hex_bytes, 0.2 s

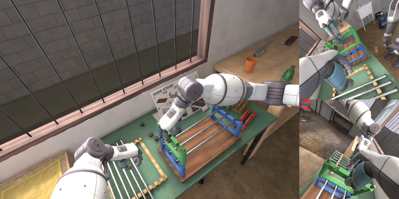R 15 631 420, -3 100 -1, -86 -4 -50, 12, tips 21 41 153, 33 73 155, 8 74 155. L -172 704 332, 0 100 0, -81 0 -59, 17, tips 21 -39 153, 34 -77 155, 9 -77 154. Base. Camera 918, -9 67 74, 99 13 0

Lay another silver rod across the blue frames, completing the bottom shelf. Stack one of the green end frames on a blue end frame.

7F87FF8438177EE7FFFFF800800800800800800800800800800800800800800800DB7800800800800800800800800800800800800
